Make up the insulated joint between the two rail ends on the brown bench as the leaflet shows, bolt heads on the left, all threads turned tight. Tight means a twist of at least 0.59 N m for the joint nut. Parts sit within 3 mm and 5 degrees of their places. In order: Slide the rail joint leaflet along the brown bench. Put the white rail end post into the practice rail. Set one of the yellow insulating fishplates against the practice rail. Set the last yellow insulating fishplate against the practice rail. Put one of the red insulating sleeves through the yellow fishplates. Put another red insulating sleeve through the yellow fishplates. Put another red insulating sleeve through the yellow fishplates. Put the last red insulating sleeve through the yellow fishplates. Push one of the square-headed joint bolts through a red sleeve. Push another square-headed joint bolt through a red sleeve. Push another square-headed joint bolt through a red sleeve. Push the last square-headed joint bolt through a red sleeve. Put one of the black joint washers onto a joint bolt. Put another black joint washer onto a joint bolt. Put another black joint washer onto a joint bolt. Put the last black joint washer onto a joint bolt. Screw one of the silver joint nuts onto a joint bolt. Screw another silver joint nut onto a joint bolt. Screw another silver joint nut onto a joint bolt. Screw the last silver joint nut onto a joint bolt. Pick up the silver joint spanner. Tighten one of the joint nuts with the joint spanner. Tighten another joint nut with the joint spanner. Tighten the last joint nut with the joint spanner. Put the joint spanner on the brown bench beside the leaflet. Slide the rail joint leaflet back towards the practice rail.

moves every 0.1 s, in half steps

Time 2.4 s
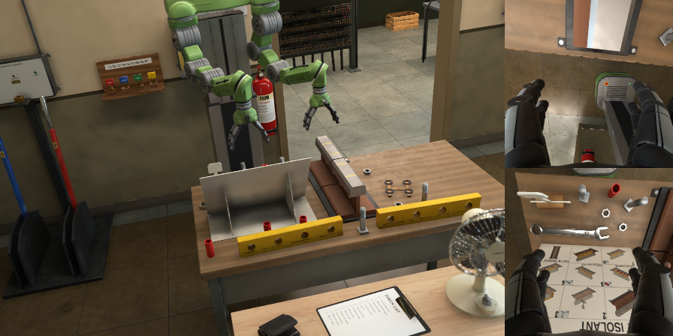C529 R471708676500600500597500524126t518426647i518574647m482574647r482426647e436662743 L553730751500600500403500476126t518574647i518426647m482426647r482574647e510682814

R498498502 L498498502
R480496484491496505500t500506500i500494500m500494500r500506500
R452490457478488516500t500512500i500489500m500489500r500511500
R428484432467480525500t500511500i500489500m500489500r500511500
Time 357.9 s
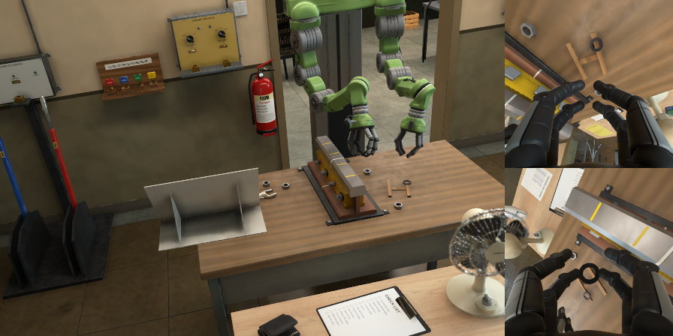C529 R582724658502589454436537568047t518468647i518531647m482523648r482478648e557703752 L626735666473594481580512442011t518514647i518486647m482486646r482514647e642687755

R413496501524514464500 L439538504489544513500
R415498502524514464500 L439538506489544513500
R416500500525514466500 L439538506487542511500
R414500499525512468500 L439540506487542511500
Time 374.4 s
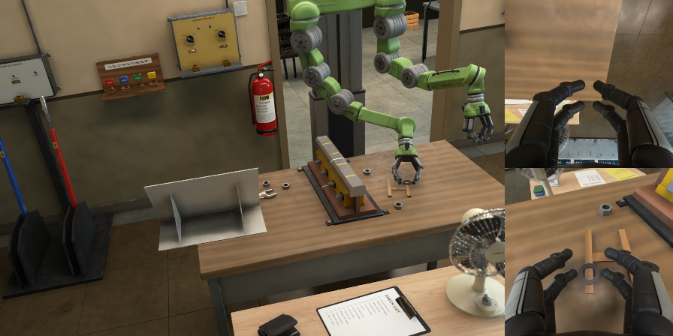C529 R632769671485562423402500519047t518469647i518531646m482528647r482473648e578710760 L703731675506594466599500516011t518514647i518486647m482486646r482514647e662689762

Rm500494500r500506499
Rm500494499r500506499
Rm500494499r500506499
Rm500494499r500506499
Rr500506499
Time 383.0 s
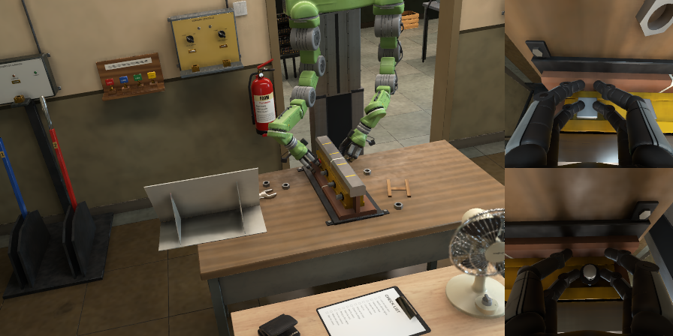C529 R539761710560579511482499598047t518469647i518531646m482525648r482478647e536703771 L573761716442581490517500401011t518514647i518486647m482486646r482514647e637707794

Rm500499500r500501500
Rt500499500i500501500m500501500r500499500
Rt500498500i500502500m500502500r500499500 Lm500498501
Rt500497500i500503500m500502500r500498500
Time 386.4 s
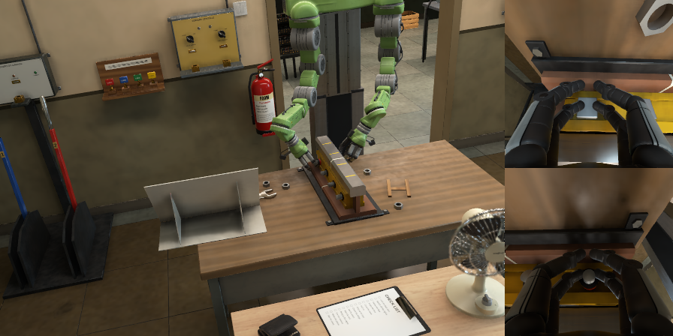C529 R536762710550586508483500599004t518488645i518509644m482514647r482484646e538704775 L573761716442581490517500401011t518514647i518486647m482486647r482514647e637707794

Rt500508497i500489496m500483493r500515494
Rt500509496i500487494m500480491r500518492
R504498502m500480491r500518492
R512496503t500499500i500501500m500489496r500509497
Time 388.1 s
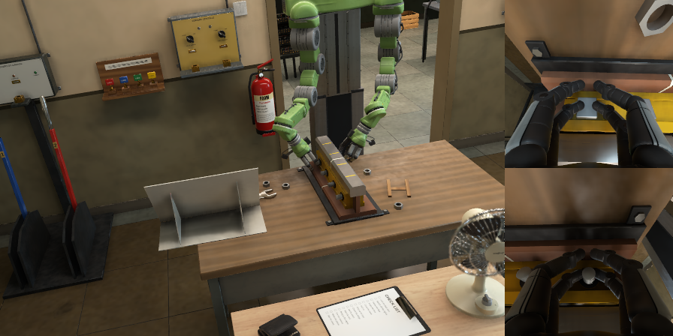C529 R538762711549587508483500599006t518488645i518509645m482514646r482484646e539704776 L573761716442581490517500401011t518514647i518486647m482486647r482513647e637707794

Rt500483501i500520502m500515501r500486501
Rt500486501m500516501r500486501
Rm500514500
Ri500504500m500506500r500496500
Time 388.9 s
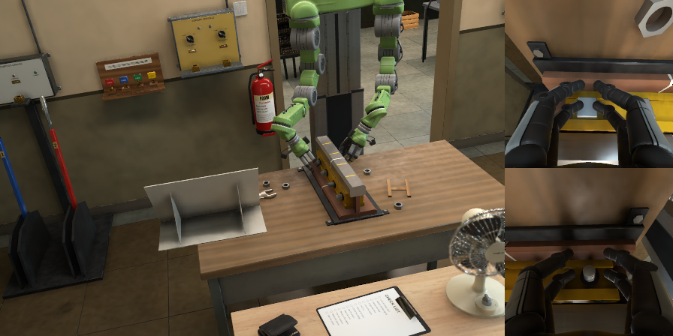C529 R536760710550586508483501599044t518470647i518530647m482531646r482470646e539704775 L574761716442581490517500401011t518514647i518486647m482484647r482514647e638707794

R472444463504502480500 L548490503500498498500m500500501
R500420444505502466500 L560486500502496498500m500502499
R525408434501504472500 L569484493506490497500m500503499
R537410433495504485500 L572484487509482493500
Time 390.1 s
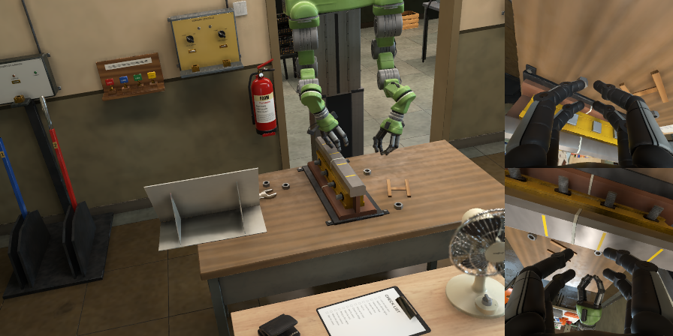C529 R565727687537593500458517589044t518470647i518530647m482530646r482470646e542691760 L616751707463591483564513425011t518514647i518486647m482486647r482514647e641701795

R571492513471480531500 L570482485511458489500
R567494517471484533500 L570480485509458489500
R561496516471488533500 L568480485507458489500
R559500516472488535500 L568482483507456489500
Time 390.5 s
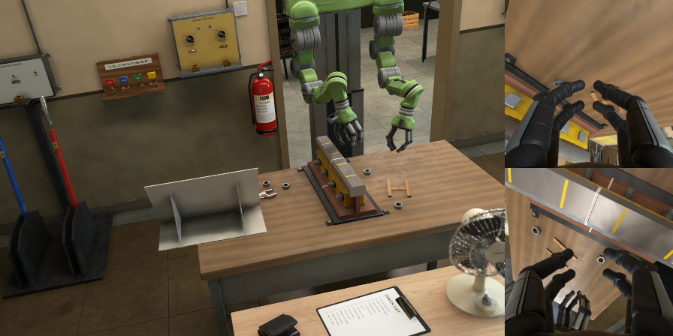C529 R577726689515597482443523579044t518470647i518530647m482530646r482470646e548697766 L630748704474595480584512448011t518514647i518486647m482486647r482514647e641699793

R558508518474488536500 L568482483507456489500
R558516518474486536500 L570482483505458490500
R552528521476486536500 L568482483503458490500
R546540523478484538500 L568482483501458490500
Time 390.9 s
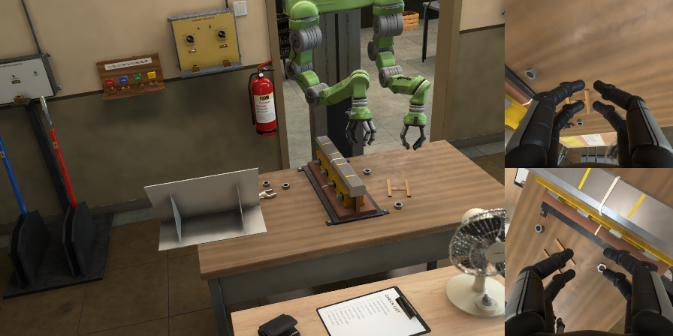C529 R588731692492594466431519569044t518470647i518530647m482530646r482470646e553702771 L645745700487597478597507476011t518514647i518486647m482486647r482514647e643697790

R537552528478484538500 L568480483501462492500
R529558531478484536500 L568482485499464492500
R519564534478486536500 L570482485499466492500
R513564533478488536500 L568482483499468494500
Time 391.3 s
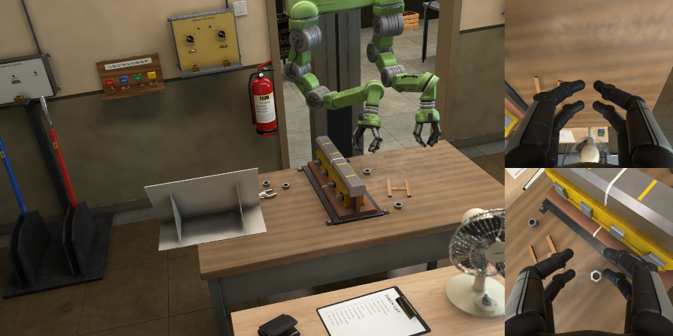C529 R593742698473583451420509559044t518470647i518530647m482530646r482470646e554709777 L660741696498597476600503501011t518514647i518486647m482486647r482514647e644695786

R513566529478492534500 L564484484498474496500
R514570525481494530500 L558486486498478496500
R510570517488496519500 L543488490498484496500
R503562508495498508500 L529490493498490496500
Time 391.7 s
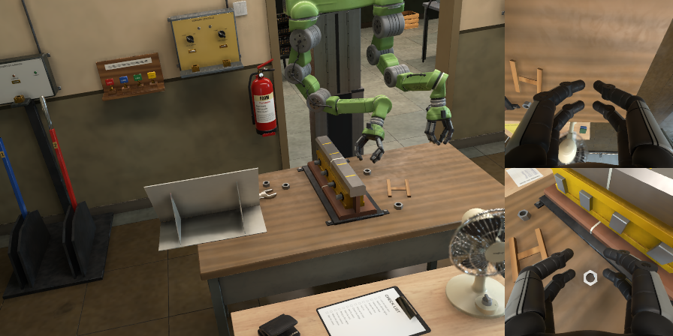C529 R596756701461571441417500556044t518470647i518530647m482530646r482470646e555712779 L671739693503597475599501515011t518514647i518486647m482486647r482514647e647694782

R500538504 L516494498
R498514502500500500500e500512500 Le502498496
hold
R498498502
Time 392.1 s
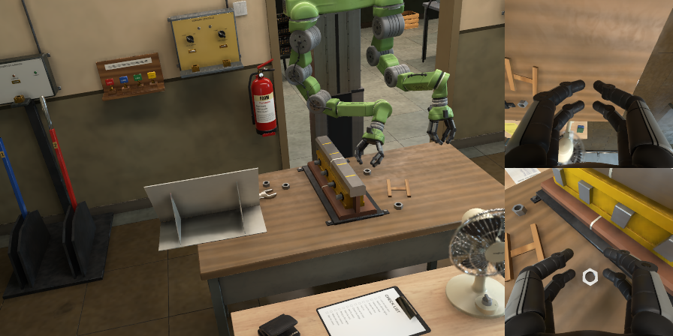C529 R596760701461570441417500556044t518470647i518530647m482530646r482470646e555714779 L673738693504597475599500516011t518514647i518486647m482486647r482514647e648693781

hold
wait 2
L498498502
R498508504
R498522504
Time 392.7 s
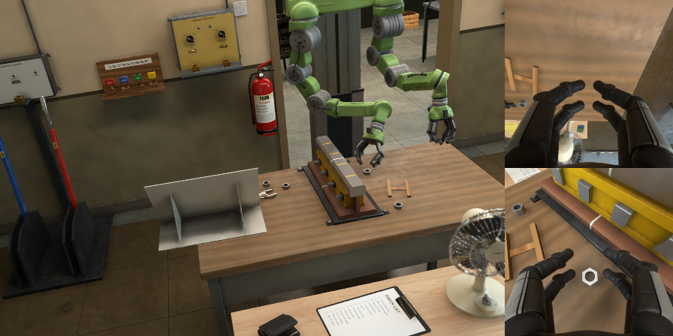C529 R596760702460571441417500556044t518470647i518530647m482530646r482470646e555714779 L673738693504597475599500516011t518514647i518486647m482486647r482514647e647693781

R497534506
R500534504
R500530502
R500526502
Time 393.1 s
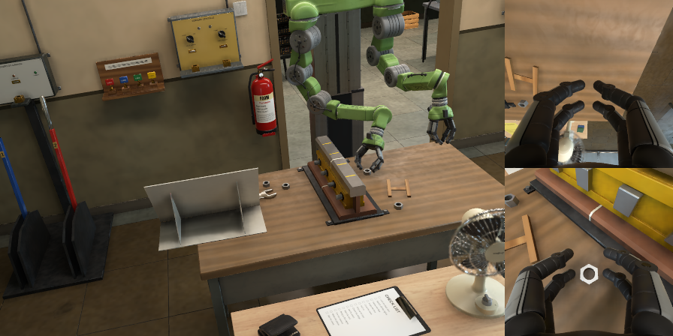C529 R596768702460571441417500556044t518470647i518530647m482530646r482470646e555715779 L673738693504597475599500516011t518514647i518486647m482486647r482514647e647693781

R498518502
R498508502
hold
hold
Rm500491500r500509500
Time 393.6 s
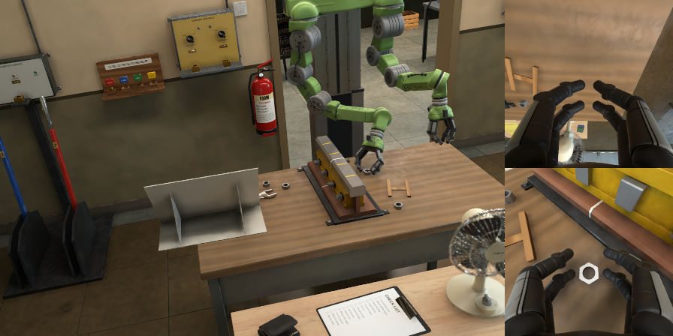C529 R595769702460571441417500556044t518470647i518530647m482530646r482470647e555716779 L673738693504597475599500516011t518514647i518486647m482486647r482514647e647693781

Rm500489501r500511501
Rm500489501r500511501
Rm500489500r500511500
Rm500487498r500513498
R498500502m500485497r500515497
hold
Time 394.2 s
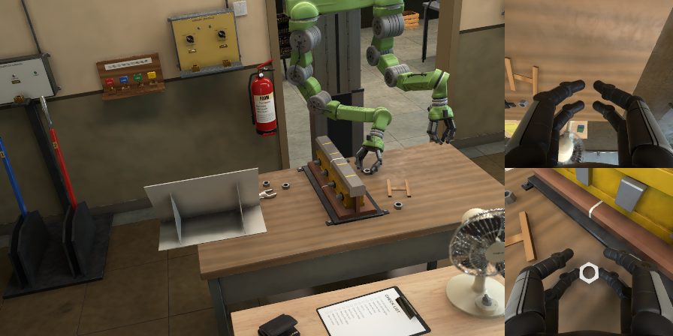C529 R596769702461571441417500556044t518470647i518530647m482520649r482479649e555716779 L673738693504597475599500516011t518514647i518486647m482486647r482514647e647693781

hold
hold
R496470500 L486502501500502502500
R496438500502502498500 L470506501500508502500
R492412495505504490500 L454508501502514502500
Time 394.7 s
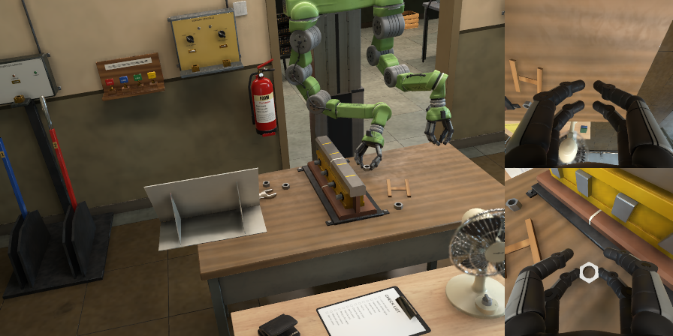C529 R595762702461572442417500556044t518470647i518530647m482520649r482479649e554715779 L669739693503597475599501513011t518514647i518486647m482486647r482514647e647693782

R489406493510506483500 L443510502502520502500
R485404490513506475500 L438512502502524504500
R485408488515508471500 L434514501501530506500
R483410486515512469500 L432516501501534506500
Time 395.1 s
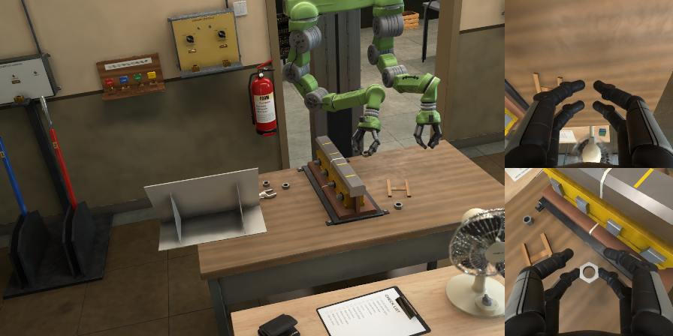C529 R593743700473583451421510560044t518470647i518530647m482520649r482479649e552711779 L656742693495597476600504494011t518514647i518486647m482486647r482514647e645694782

R481414486517514468500 L432516501499536506500
R473420485517514468500 L434514501499536508500
R464428482517516468500 L433514503499538508500
R454440479519518468500 L434514501497540510500
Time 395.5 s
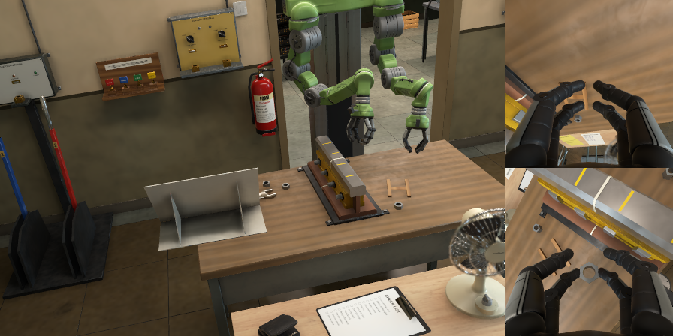C529 R588730697487592462429518568044t518470647i518530647m482520649r482479649e552705775 L644745693486597478596507472011t518514647i518486647m482486647r482514647e643695782

R448456477523518468500e493466469 L432516501495542510500
R442472474525518470500e490470463 L434516501493542509500
R439484470527518471500 L434516501493544511500
R435494469527520473500 L434516501493544511500
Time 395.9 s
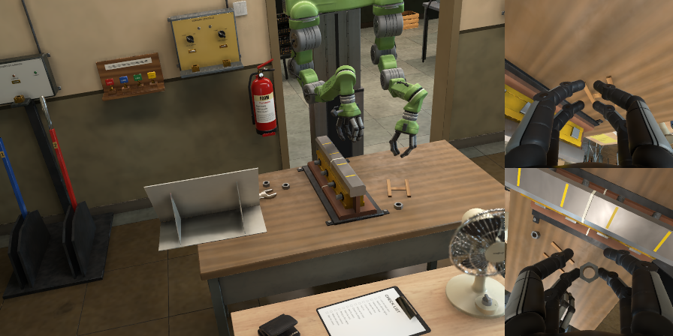C529 R576723691506598482445519581044t518470647i518530647m482520649r482479649e550698769 L628749693472594481580512441011t518514647i518486647m482486647r482514647e642697782

R433500471527524473500 L434514501491542511500
R430504475525528472500 L434514501489540511500
R426504476521528472500 L434514501487540511500
R420506480515528473500e468472481 L434516501487540511500e496510496
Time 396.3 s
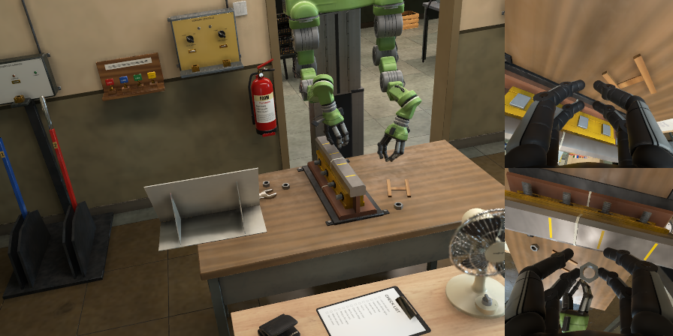C529 R562724686524597496465513593044t518470647i518530647m482520649r482479649e545691762 L614752693460590484558512420011t518514647i518486647m482486647r482514647e641699780

R417506484511528473500e465480486 L434514501487538513500e493518487
R417514490507524473500 L434514501487534513500
R418526492505520472500 L433516503487532511500
R424536492505514474500 L434514501487530511500
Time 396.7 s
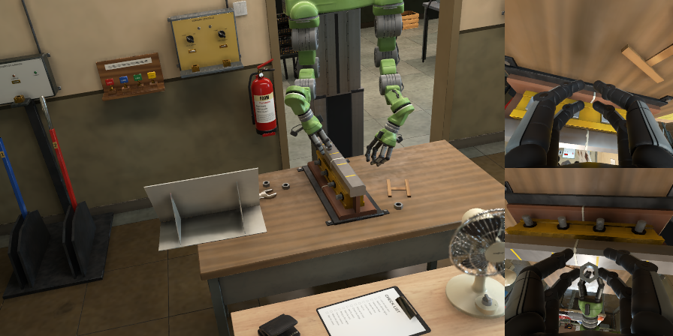C529 R545728683542591496483512598044t518470647i518530647m482520649r482479649e538689759 L600755693450586487536507407011t518514647i518486647m482486647r482514647e639702778

R432548497509508475500 L434516501487528509500
R444560500511504475500 L436516502487524509500
R452568501511502475500 L438516502489522509500
R458576502511498475500 L442514500491516507500
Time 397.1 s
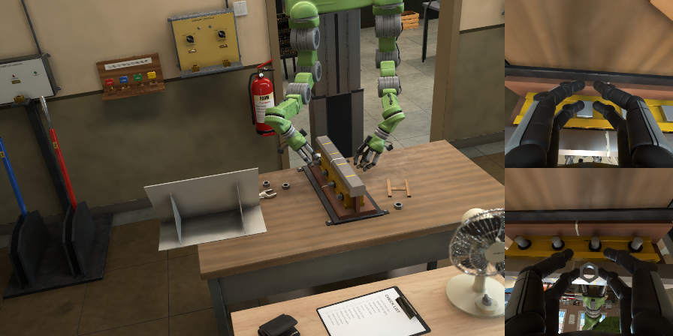C529 R534741683558581502487507599044t518470647i518530647m482520649r482479649e530692754 L586759692443582490519501402011t518514647i518486647m482486647r482514647e636704775

R463578504513494475500 L446510499494508503500
R473586505512494479500 L458506498498502502500
R487586505512494483500 L470506499
R515568508 L480502500
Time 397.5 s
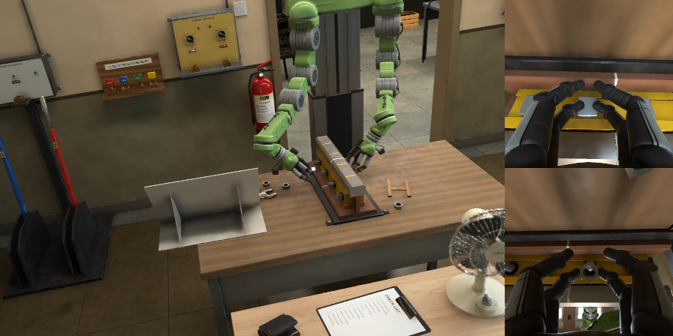C529 R530758683570570512483500599044t518470647i518530647m482520649r482479649e521694744 L577761692442581490517500401011t518514647i518486647m482486647r482514647e633704773

R535542510502500500500 L488502501
R535520510 L494498501
L494496501
hold
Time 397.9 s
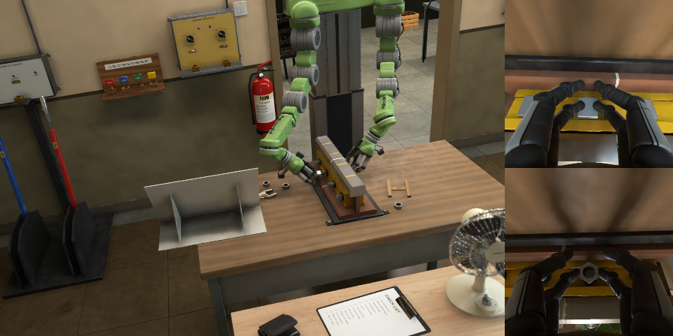C529 R535762685569571512483500599044t518470647i518530647m482520649r482479649e524698745 L577761692442581490517500402011t518514647i518486647m482486646r482515647e633704773

hold
R498500502 Lr500499500
hold
hold
R500498502500500498500
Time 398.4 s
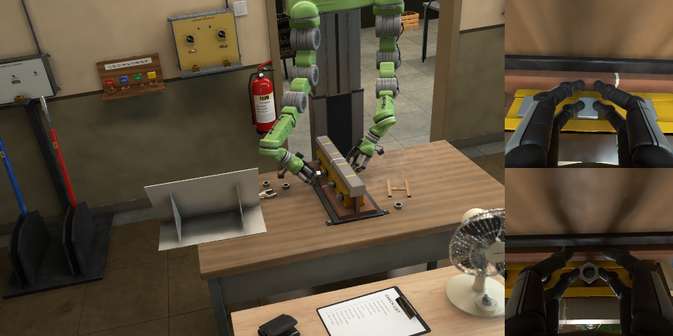C529 R535762684569571512483500599044t518470647i518530647m482520649r482479649e524698745 L577761692442581490517500402011t518514647i518486647m482486646r482514647e633704773

hold
hold
R506496505500498500500
R512494505 Lm500499501
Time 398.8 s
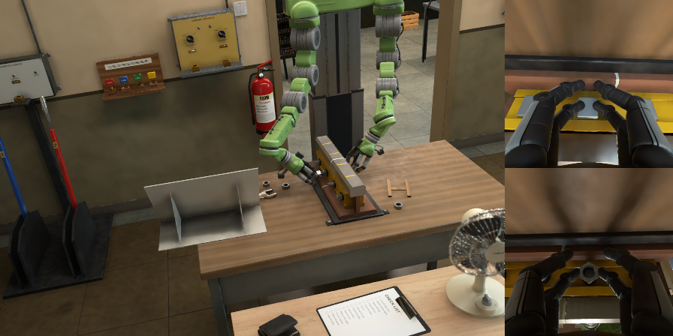C529 R536762685570571512483500598044t518470647i518530647m482520649r482479649e524698744 L577761692442581490517500402011t518514647i518486647m482486646r482514647e633704773

R518496506500498498500
R518496506
R518498506
R514498503 Lr500499500
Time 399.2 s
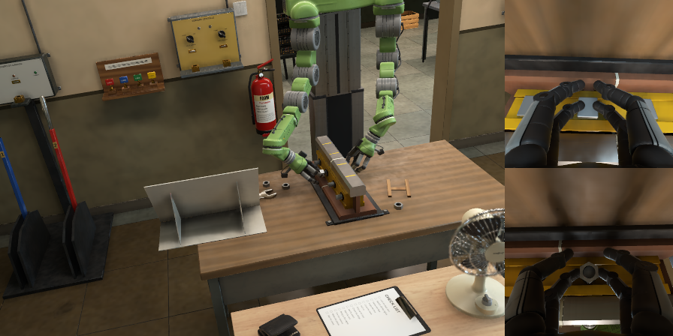C529 R539761685570570513482500598044t518470647i518530647m482521649r482479649e525698746 L577761692442581490517500402011t518514647i518486647m482486647r482514647e633704773

R510500503
hold
R502498502
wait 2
Rm500493498r500507498 Lm500498501
Rm500499500r500501500
Rt500499500i500501500m500501500r500499500
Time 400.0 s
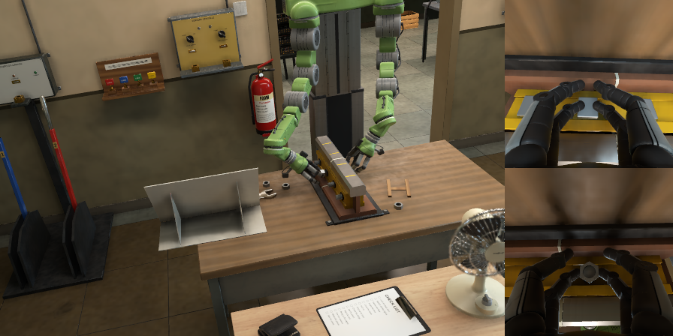C529 R540761685570570513482500598044t518470647i518530647m482522650r482479650e526698746 L577761692442581490517500402011t518514647i518486647m482486647r482514647e633704773

Rt500498500i500502500m500501500r500498500
Rt500497500i500503500m500502500r500498500 Lr500498500
Rt500496500i500504500m500502499r500497499
Rt500495500i500505500m500507498r500493498
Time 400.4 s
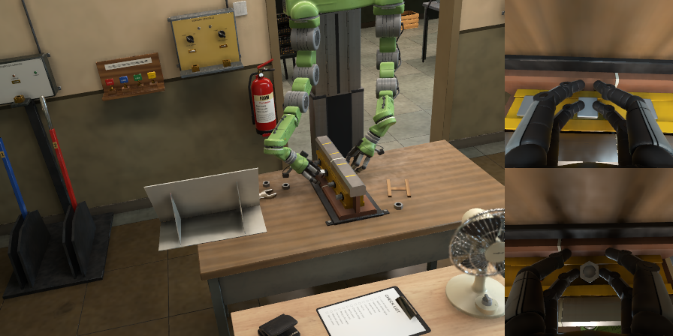C529 R540761685570570513482500598051t518466647i518533647m482524649r482476649e526698746 L577761692442581490517500402011t518514647i518486647m482486647r482514647e633704772

Rt500498500i500503500m500509498r500490498
Rt500501500i500500501m500508498
Rt500503500i500497500m500504499r500496499
R502492502499500512500t500504500m500501499e513508511 Lr500499499
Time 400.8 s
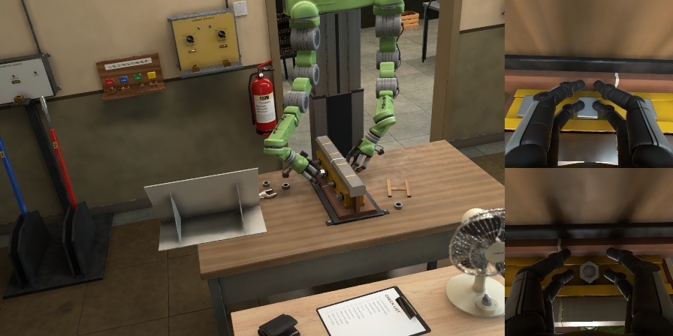C529 R540761686570570513482500598051t518467647i518533647m482532647r482468647e526698746 L577761692442581490517500402011t518514647i518486647m482486647r482514647e633704773

R506480505495502532500
R508468505491502545500t500501500
R510466505491500547500i500499500
R508474503494500538500 Lm500498501r500501501
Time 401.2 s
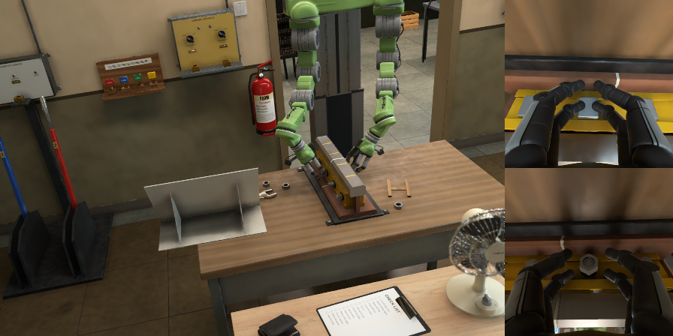C529 R541756686546589508483500599048t518468647i518532647m482532647r482468647e533700754 L577761692442581490517500401011t518514647i518486647m482487646r482513646e633704772

Lm500497501
R500496500
Rr500501500
R498498502500500500500 Lm500497501r500502501
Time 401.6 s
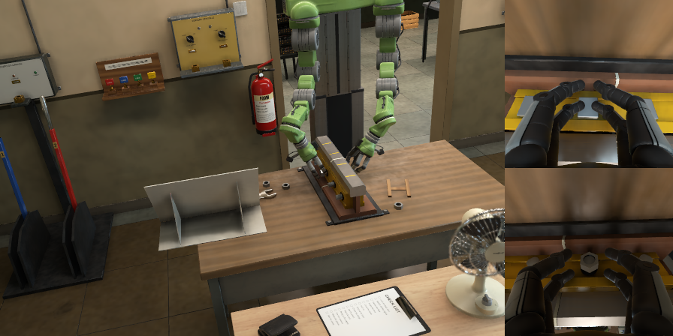C529 R541755686542591507483500599047t518468647i518532647m482532647r482468647e535700756 L577761692442581490517500401011t518514647i518486647m482486646r482512646e633704772

hold
Lr500503501
R499500506t500505500i500495500m500495500r500506500 Lm500497501
R497500514
R496500520t500505500i500495500m500495500 Lr500504501
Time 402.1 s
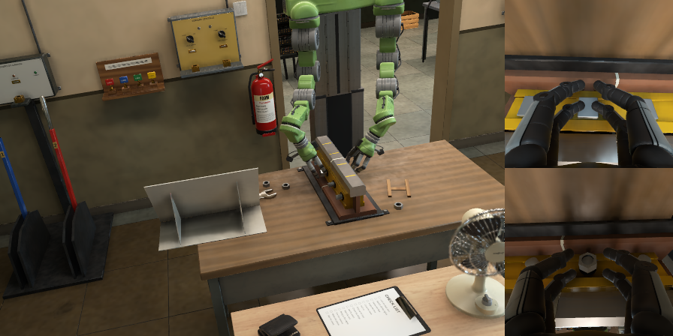C529 R541755687541591507484500599040t518472647i518528647m482529647r482473647e535700757 L577761692442581490517500401011t518514647i518486647m482486646r482512646e633704772

R496498522t500504499i500495499m500495499r500505499
R496520518t500509498i500488497m500488497r500513497
R497556508t500501500i500499500m500499500r500500499 Lm500496502r500504501
R501572490t500498501i500503501r500499501
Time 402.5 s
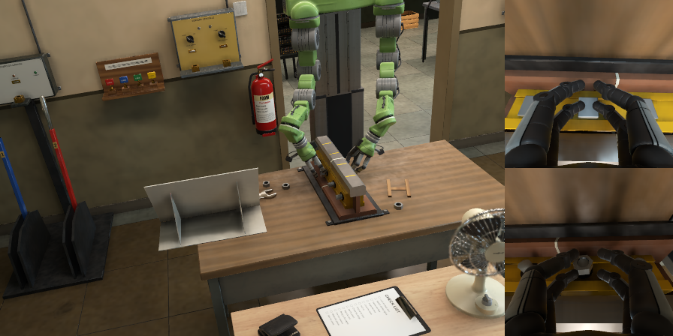C529 R541759689542591506484501599025t518479646i518520645m482520645r482472646e536702759 L577761692442581490517500401011t518514647i518486647m482486646r482515647e633704772

R506550464 Lr500501500
R507494450r500505500 Lr500499500
R505440470t500499500 Lr500499500
R499430510r500501500
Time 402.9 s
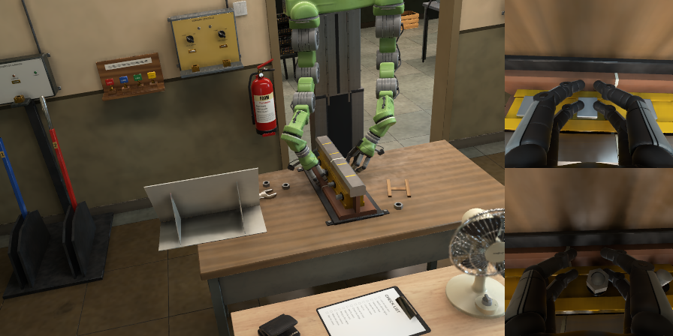C529 R542763682542591508483499599034t518475647i518525646m482529647r482474647e535702752 L577761691442581490517500401011t518514647i518486647m482485647r482515646e633704773

R492452543
R490506555m500492498 Lm500498501r500499501
R493558533m500498500 Lr500499500
R500568496 Lm500497501
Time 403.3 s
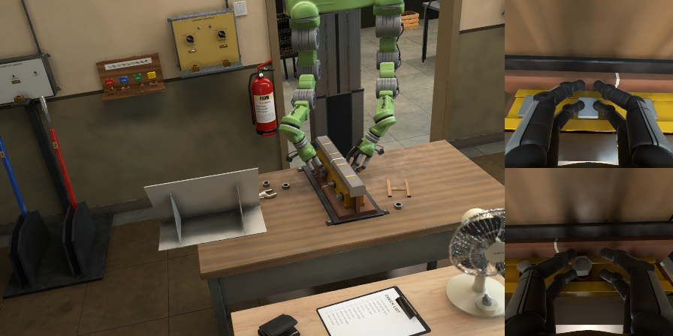C529 R541757689541591506484501599035t518475647i518525646m482525646r482472647e536703759 L577761692442581490517500401011t518514647i518486647m482486647r482515647e633704772

R506548460r500506499
R507492448r500507498
R503442470r500502499
R499430512
